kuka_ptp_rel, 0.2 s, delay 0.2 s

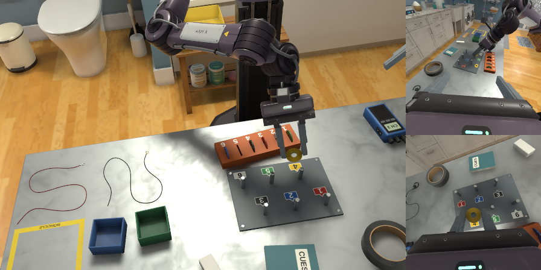R joints 62 20 -53 81 -75 -52 -50, 647 -43 96, 56 10 -82, -6 -98 -16, 36. L joints 55 65 -42 92 -61 31 -130, 569 214 211, 29 -83 -47, -94 -33 0, 110. Torso joints 721. Camera 1198 -235 787, -67 -1 -74, 7 100 -7

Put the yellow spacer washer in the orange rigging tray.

R: PTP_REL {A1 -0.32, A2 2.01, A3 1.62, A4 0.43, A5 -2.28, A6 4.46, A7 7.09}
R: GRIP(33.4)
L: PTP_REL {A1 -0.29, A2 0.02, A3 -0.06, A4 0.00, A5 0.25, A6 -0.02, A7 -0.15}
SET_torso({t1 2.4})
